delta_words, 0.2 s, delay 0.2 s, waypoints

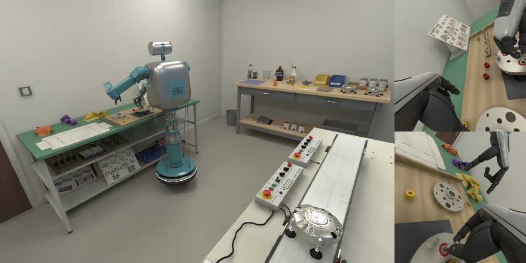R -682 633 2198, 0 100 0, -100 0 2, 0, tips 15 36 124, 16 57 125, 6 44 67. L -879 574 2158, 0 100 0, -11 0 -99, 65, tips 15 7 124, 17 -102 125, 6 -44 79. Base. Camera 739, -2 41 91, 100 4 0

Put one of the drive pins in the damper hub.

R right 1 away 1 tipaway 0t501505499i500495499m500500499 L up 1 tipaway 0 open 7t500505498i499496498m500500497 B500500500
